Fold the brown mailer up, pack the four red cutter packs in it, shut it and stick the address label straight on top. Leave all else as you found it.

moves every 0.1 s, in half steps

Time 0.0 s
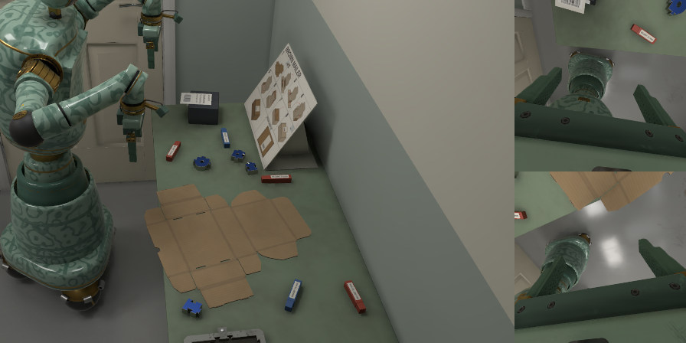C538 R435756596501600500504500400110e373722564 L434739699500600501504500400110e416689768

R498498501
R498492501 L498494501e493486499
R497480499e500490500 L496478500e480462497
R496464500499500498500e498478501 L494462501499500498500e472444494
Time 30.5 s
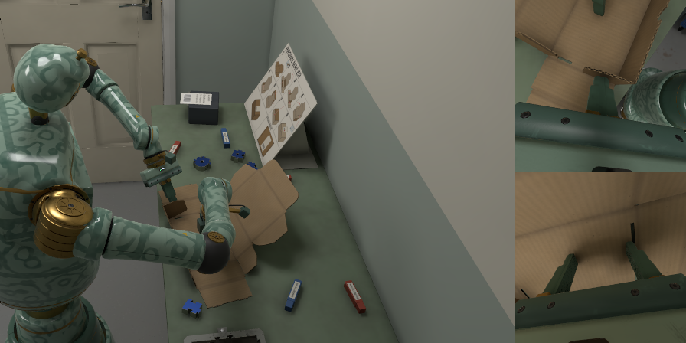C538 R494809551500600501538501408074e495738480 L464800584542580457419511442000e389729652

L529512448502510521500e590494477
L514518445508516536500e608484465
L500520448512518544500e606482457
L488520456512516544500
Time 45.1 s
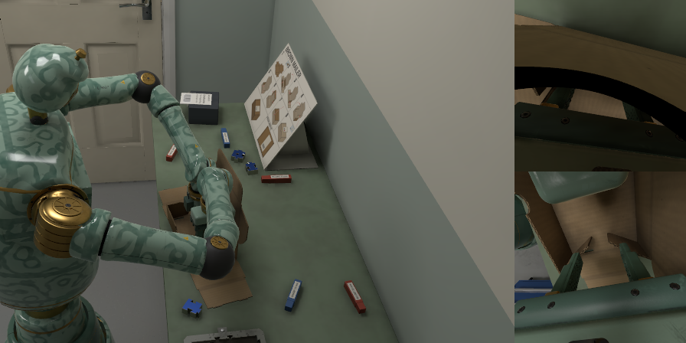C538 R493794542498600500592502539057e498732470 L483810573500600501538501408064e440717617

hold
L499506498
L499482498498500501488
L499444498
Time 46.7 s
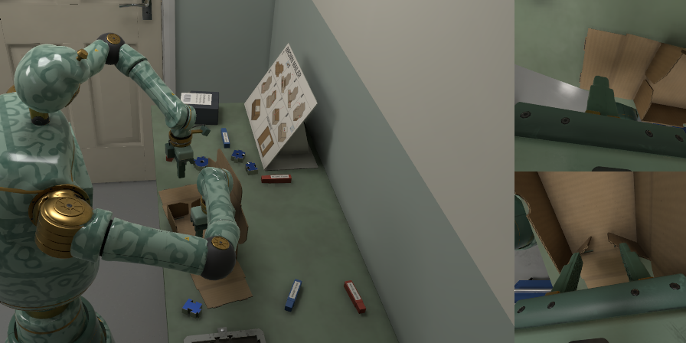C538 R493794542498600500592502539057e498732470 L464793612500600500538500407000e411704645

L475552572500500500500
L482568552
L493578529
L498560510
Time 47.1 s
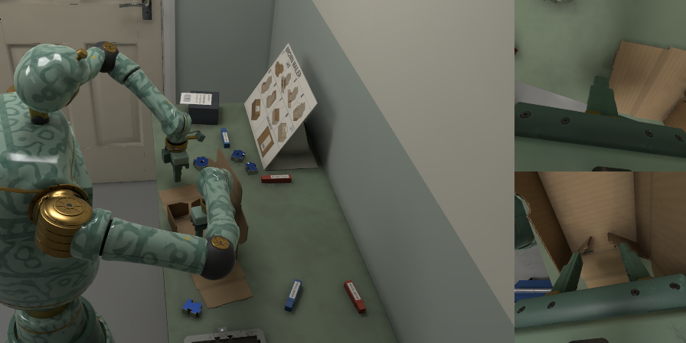C538 R493794542498600500592502539057e498732470 L460808622500600500538500407000e406713649

L503534501
L504520500
L503516501
hold
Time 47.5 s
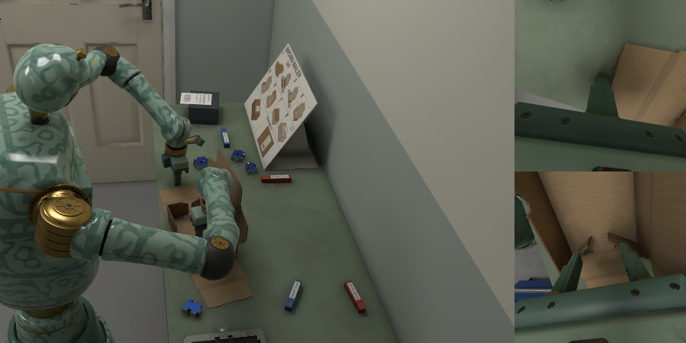C538 R493794542498600500592502539057e498732470 L460810622500600500538500407000e406716648

L502512499
hold
hold
R504502500500500500500
hold
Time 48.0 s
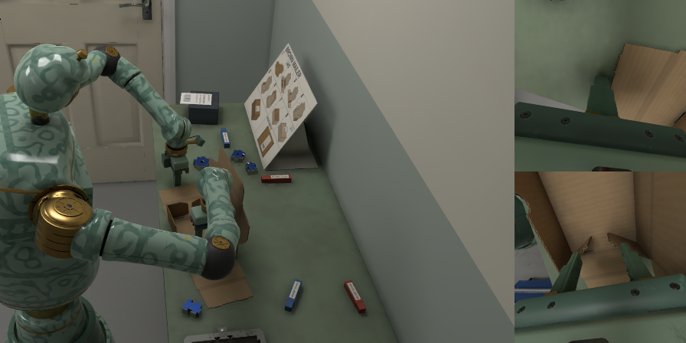C538 R493793542498600501592501539059e498732470 L460810622500600500538500407000e406716648

R503506501501500502497
hold
R501506502498500501500
hold
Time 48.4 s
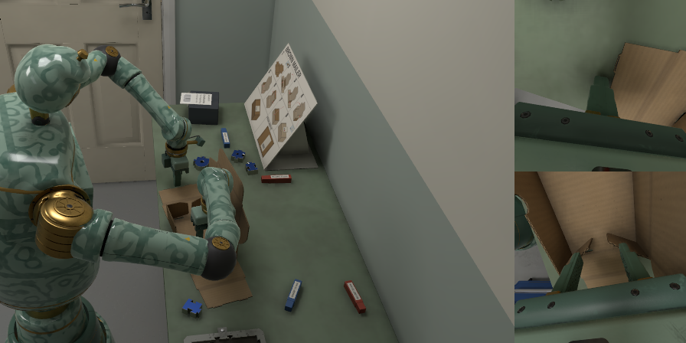C538 R493793542498600500592501539056e498732470 L460810622500600500538500407000e407716648

R503500501501500502500
hold
hold
R499504503500500500500
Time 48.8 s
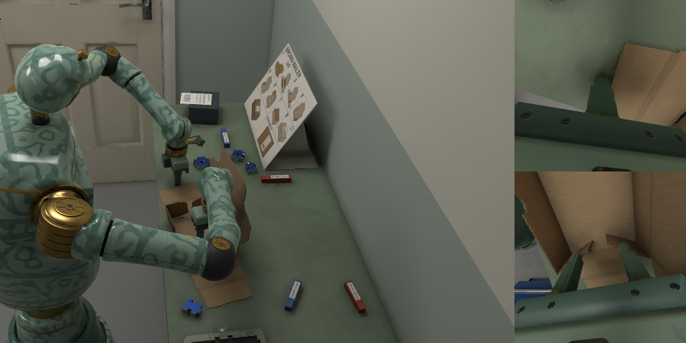C538 R493793542498600501592501539056e498732470 L460810622500600500538500407000e406716648

R501500502
hold
hold
hold
hold
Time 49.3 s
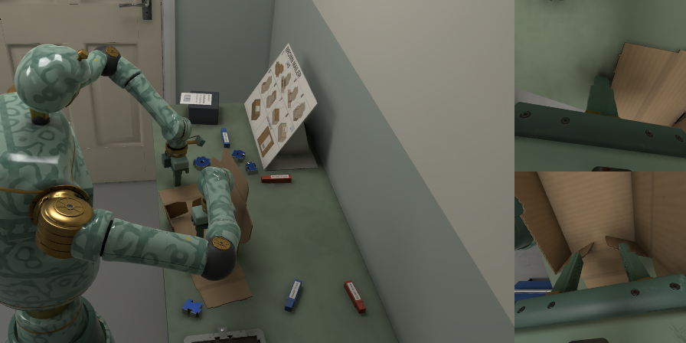C538 R493793542498600501592501539056e498732470 L460810622500600500538500407000e406716648

R501518497498500501503 L503506494
R499530494497500499500 L503502489
R502532492 L505502484
L509502484
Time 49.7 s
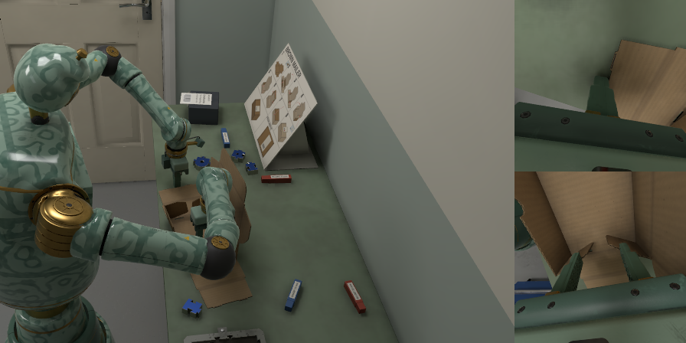C538 R493794543499600501592500539057e498732470 L460810620500600500537500407000e407716648

R502530492
L507502492
hold
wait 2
L506498494
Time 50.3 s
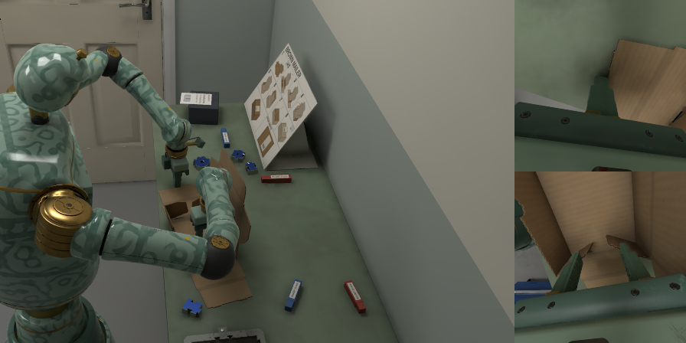C538 R493794543499600501592500539057e498732470 L461810620500600501537501407000e408716647

L506492494
L505482493
L505474493496500497500
L506472490486498491500
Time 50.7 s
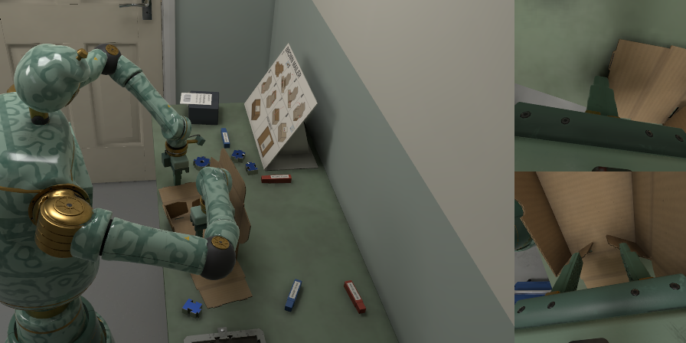C538 R493794543499600501592500539057e498732470 L461807620500600500537500407000e407714648

L508470489475498486500
L507472492462500479500
L505478493454500472500
L506486494459498474500
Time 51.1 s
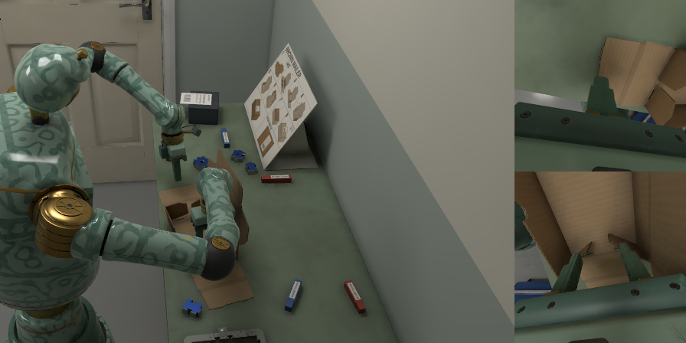C538 R493794542499600501592501539057e498732470 L461802618515595474536470412000e393716653

L505492497467498481500
L504496495471498484500
L504498495470496482500
L507496492461496478500
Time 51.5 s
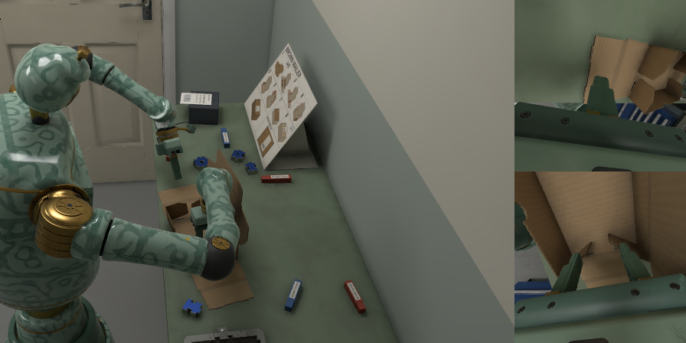C538 R493794542499600501592501539057e498732470 L462800617528583453532445422000e384722654

L509490486456496476500
L514468475
L518448466500500500500e505472504
L513460473
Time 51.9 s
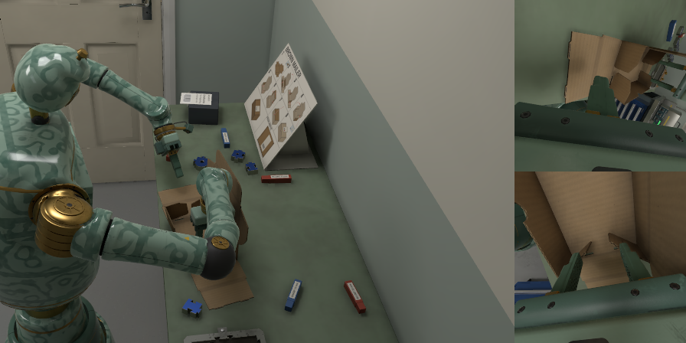C538 R493794543499600501592501539057e498732470 L464794612537570439527430434000e380724654

hold
hold
L502502499
hold
hold
